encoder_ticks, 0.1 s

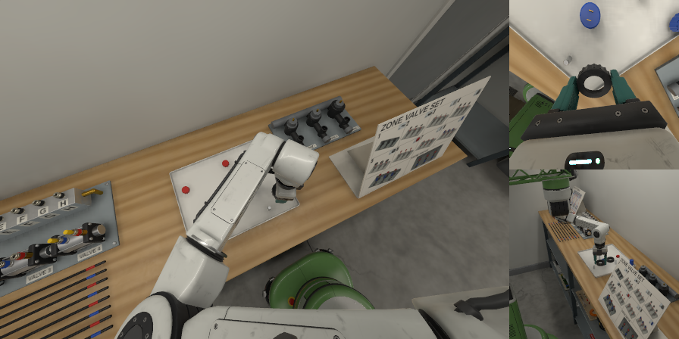R joints -77 66 119 126 -53 -84 66, 581 24 83, 0 0 -100, 83 -55 0, 59. Torso joints 593. Base. Head -28 68. Camera 492 168 629, 33 -18 -93, -47 -88 0
1168,2798,3400,3487,1441,1097,2800,59,593,0,0,2048,1729,2822

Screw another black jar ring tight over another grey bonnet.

1168,2803,3394,3495,1433,1092,2798,49,593,0,0,2048,1729,2821
